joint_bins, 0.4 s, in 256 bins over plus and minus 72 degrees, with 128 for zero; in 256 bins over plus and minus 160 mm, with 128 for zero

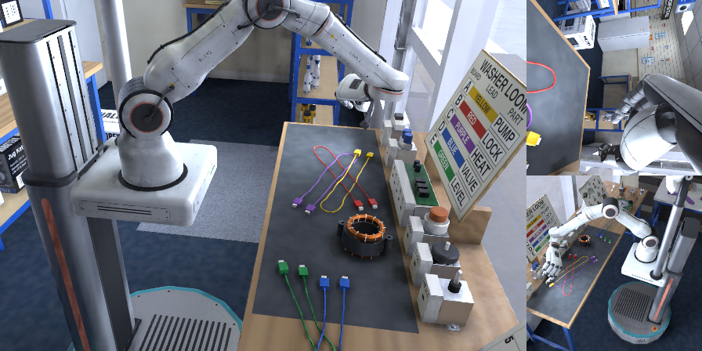R joints -23 44 82 -85 -83 28, 598 478 1001, 30 67 -68, -83 53 15, 26, tips 21 33 176, 21 99 178, 9 62 106, -14 57 94, -30 56 84. Torso joints 573. Base. Camera 434 -894 1555, -9 85 -52, 99 12 3

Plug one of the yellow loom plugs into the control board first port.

136 138 121 122 110 115 49 128 128 128 128 128 128 128 128 128 128 128 128 128 128 128 128 128 128 128
